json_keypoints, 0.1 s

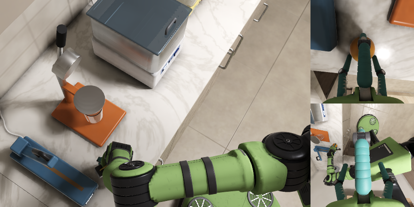R 286 20 661, 0 0 -100, 0 -100 0, 102. L 243 557 17, 8 13 -99, 99 -15 6, 67. Camera -33 549 1184, 38 -15 -91, -22 -97 7
{"right": {"points": [285.6, 19.9, 781.5, 285.6, 81.1, 661.6, 285.5, -40.8, 661.3]}, "left": {"points": [232.9, 541.8, 135.7, 285.6, 550.6, 19.7, 199.5, 564.0, 14.4]}}

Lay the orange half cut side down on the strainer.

{"right": {"points": [285.9, 20.4, 781.4, 285.9, 81.6, 661.6, 285.8, -40.3, 661.3]}, "left": {"points": [232.9, 541.8, 135.7, 280.7, 551.3, 19.4, 204.3, 563.3, 14.8]}}
